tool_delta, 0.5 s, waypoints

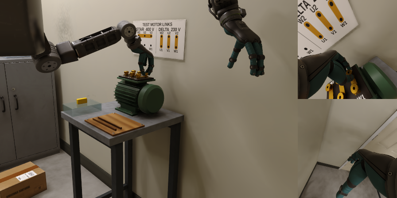R 287 94 734, 2 100 4, 41 3 -91, 96, tips 15 -12 123, 21 106 124, 4 106 125, -13 107 122. L -13 183 1174, -2 100 1, -75 0 -67, 11, tips 20 -33 124, 23 -63 125, 6 -57 124, -10 -40 59. Base. Camera 370, 1 26 97, 100 -2 0

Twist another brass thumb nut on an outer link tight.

R500501499500500500500 L503500500501501622489t491476490i498517493m500507497r500498497 B500500499
